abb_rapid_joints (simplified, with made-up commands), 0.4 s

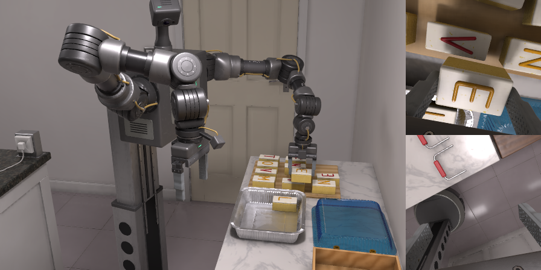R joints -21 128 20 114 -69 29 133, 413 -481 419, 0 0 -100, 0 -100 0, 110. L joints 84 43 -111 102 -67 -9 71, 480 321 115, 0 0 -100, 97 23 0, 81. Torso joints 913. Base. Camera 910 -1368 932, -43 83 -35, 89 45 -3
T_ROB_R: MoveAbsJ [-20.6,127.9,19.6,114.4,-69.0,29.3,133.4], v10, fine, tool0;
T_ROB_R: g_MoveTo 110.0;
T_ROB_L: MoveAbsJ [84.2,43.2,-110.9,102.1,-66.6,-9.4,71.0], v10, fine, tool0;
T_ROB_L: g_MoveTo 80.6;
Set_torso [912.5];
Set_base [0.0,0.0,0.0];

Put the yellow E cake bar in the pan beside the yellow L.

T_ROB_R: MoveAbsJ [-20.6,127.8,19.6,114.3,-69.0,29.3,133.3], v10, fine, tool0;
T_ROB_L: MoveAbsJ [81.9,30.6,-107.9,104.0,-70.1,-11.9,85.7], v300, fine, tool0;
T_ROB_L: g_MoveTo 79.8;
